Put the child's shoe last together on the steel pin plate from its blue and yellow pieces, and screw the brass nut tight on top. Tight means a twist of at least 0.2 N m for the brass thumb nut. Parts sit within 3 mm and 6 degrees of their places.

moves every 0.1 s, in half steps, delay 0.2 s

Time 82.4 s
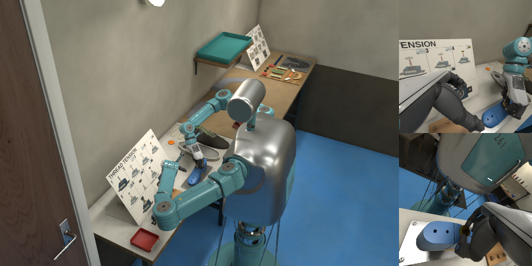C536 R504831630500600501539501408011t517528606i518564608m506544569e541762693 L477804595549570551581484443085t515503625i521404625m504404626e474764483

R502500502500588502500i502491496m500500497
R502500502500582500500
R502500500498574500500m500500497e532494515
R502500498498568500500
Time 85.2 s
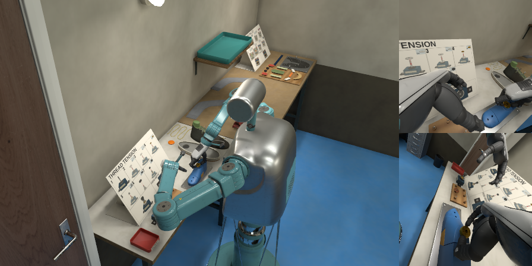C536 R505831630500600501427501432016t517525606i518568608m506544565e560761704 L477804595549571551581484443085t515503625i521404625m504404626e474764483

R496498501500436500500m500500506
R498500500500436500500e474506488
R500500500500424498500e476540486
R502500498500408498500
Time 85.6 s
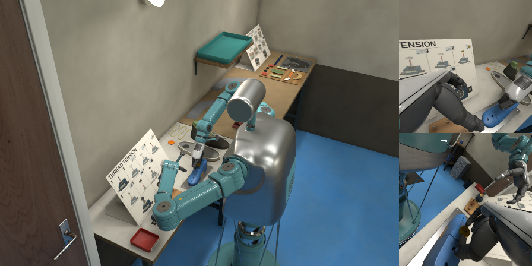C536 R504831630499600501462500407015t517526607i517568607m506544573e555754703 L477804595549571551581484443085t515503625i521404625m504404626e474764484

R501500496498396500500
R501500496500392500500e427516450
R500500498500392500500
R500500498502392500500e425500436
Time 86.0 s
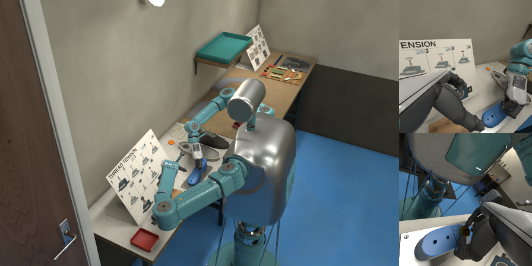C536 R504831630500600500539500408015t517526607i517568607m506544574e543762695 L477804595549571551581484443085t515503625i521404625m504404626e474764484

R502502498502392500500
R502500500502392500500e437492434
R502500502502422500500
R500500502504466501500
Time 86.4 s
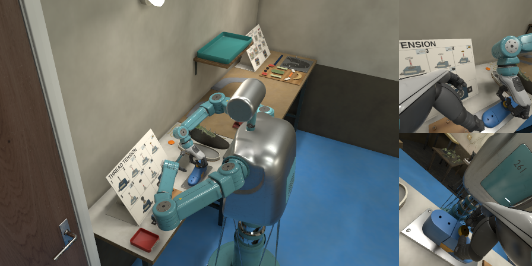C536 R505831629500600498593499464015t517526607i517568607m506544574e528762681 L477804595549571551581484443085t515503625i521404625m504404626e474764484

hold
hold
R500502502500502500500t500501499i500499500
R499502504500504500500t501505499i501495500
